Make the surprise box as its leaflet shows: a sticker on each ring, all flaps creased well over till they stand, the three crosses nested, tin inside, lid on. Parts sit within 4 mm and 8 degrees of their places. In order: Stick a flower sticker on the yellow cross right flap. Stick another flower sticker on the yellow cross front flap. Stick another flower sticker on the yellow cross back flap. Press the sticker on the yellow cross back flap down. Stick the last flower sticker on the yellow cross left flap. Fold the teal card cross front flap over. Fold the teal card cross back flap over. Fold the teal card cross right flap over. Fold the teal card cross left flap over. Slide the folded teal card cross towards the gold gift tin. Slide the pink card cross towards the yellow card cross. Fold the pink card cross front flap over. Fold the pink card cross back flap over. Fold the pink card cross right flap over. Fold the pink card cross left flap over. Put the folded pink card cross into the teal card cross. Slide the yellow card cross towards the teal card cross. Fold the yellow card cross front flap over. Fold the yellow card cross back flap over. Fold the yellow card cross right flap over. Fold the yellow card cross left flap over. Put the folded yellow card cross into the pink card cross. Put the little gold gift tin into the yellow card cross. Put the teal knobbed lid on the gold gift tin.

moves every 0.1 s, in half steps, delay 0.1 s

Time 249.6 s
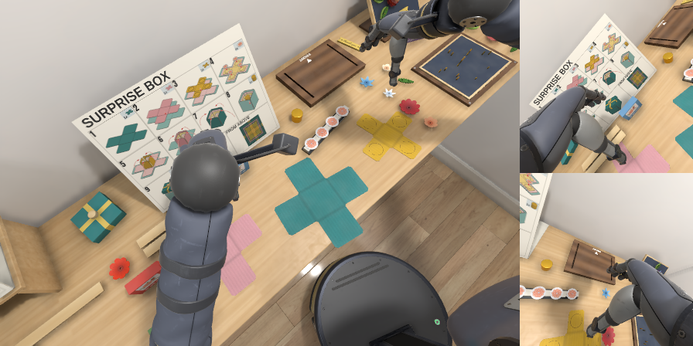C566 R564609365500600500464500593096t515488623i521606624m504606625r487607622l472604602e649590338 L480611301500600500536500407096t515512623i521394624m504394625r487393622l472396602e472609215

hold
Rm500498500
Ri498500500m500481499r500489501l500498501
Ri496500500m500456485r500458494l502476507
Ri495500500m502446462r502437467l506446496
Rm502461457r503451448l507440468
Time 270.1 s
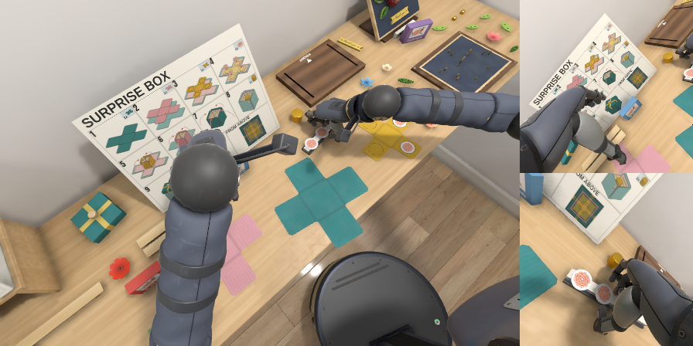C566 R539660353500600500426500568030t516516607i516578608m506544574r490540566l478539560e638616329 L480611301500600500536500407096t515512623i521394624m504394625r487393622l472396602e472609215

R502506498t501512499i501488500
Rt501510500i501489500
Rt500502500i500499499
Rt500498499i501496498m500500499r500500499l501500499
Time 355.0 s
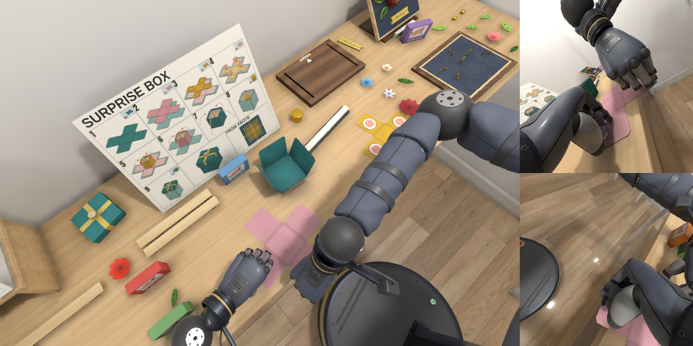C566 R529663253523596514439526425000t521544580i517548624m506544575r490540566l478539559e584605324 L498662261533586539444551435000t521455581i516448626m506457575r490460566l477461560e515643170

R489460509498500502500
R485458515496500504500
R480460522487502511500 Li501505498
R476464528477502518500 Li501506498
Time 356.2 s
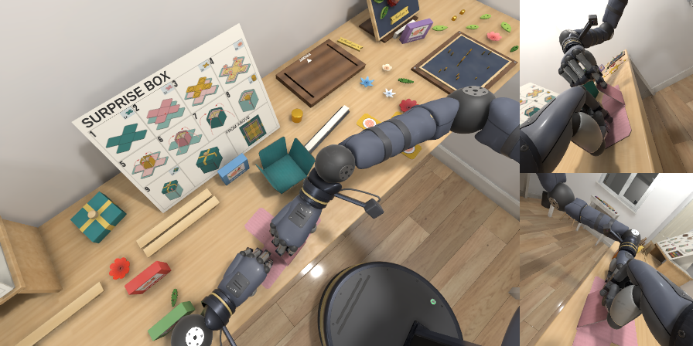C566 R511649269486595471436469429000t521544580i517551625m506544575r490540566l478539559e603613333 L498662262533586539444551435000t521455581i517449625m506457575r490460566l477461560e515643170

R474528522490502507500i500499499 Li502511496
R477528518i501497499 Li502512495
R481528515i502491497 Li501512495
R485528513i501494498 Li501513495
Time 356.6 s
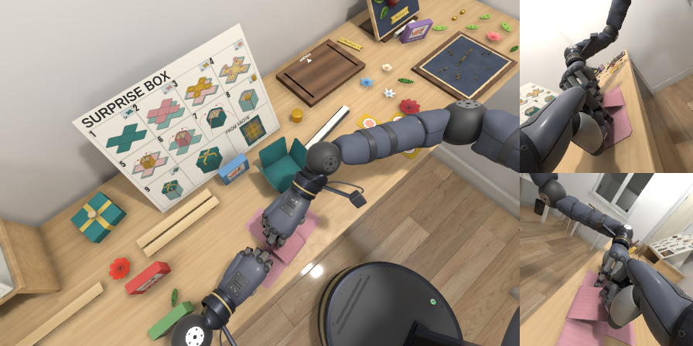C566 R506655274482592466437462432000t521544580i517549624m506544575r490540566l478539559e604620330 L498662262533586539444551435000t521455581i518450625m506457575r490460566l477461560e515643170

R490516507i501493497 Li502512495
Li502513495
R498502500i500500499 Li502511496
Ri499503501
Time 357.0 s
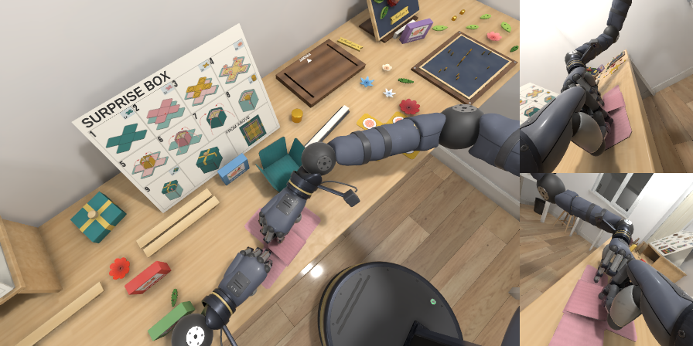C566 R505658275482592466437462432000t521543581i518543623m506544575r490540566l478539559e603621328 L499662262533586539444551435000t521456581i517452624m506457575r490460566l477461560e515643170

Ri499505502
hold
Ri500502501
Ri499502500
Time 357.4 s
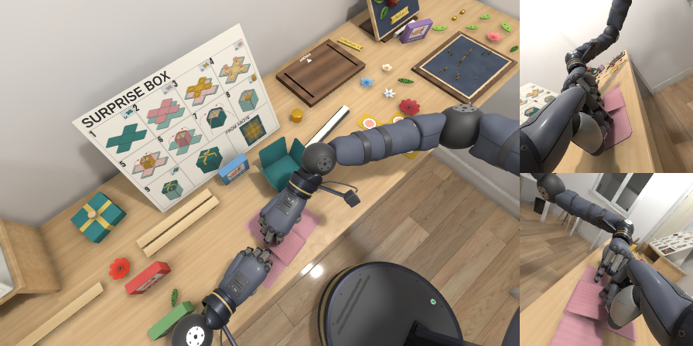C566 R505658275482592466437462432000t521544580i517547624m506544575r490540566l478539559e603621328 L499662262533586539444551435000t521456581i517452625m506457575r490460566l477461560e515643170

hold
Ri499500500
Ri499504502
Ri499503501
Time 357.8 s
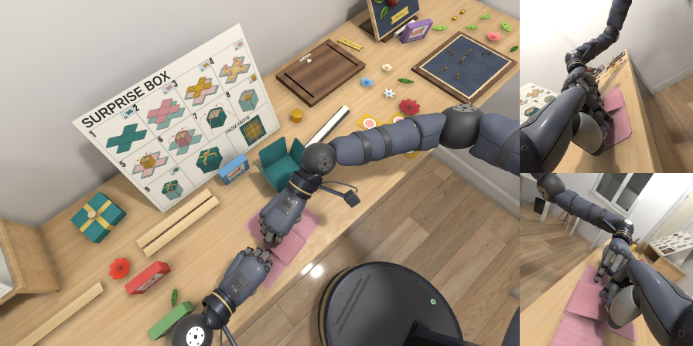C566 R505658275482592466437462432000t521544580i517548624m506544575r490540566l478539559e603621328 L499662262533586539444551435000t521456581i517452625m506457575r490460566l477461560e515643170

Ri500499500
R494500500502500500500
R483496509511498491500 Li502510496
R467492520521496480500i500499500
R460492523524496478500e433440491 Li501509497
